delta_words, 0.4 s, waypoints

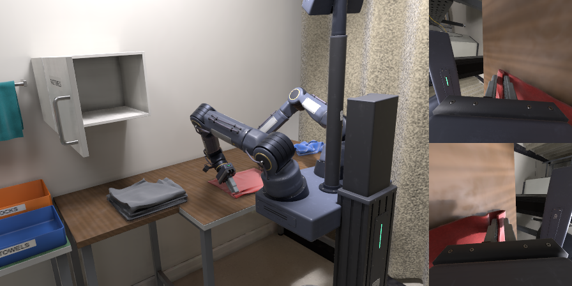R 273 640 1510, 40 67 -63, 35 -74 -57, 14. L 58 639 1373, 40 67 -62, -36 74 57, 14. Base. Camera 665, -2 28 96, 100 6 0

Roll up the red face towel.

R left 6 up 13 away 6 tipaway 5 tipleft 3 open 1 L left 5 up 13 away 8 tipaway 5 tipleft 3 close 3 B500500500
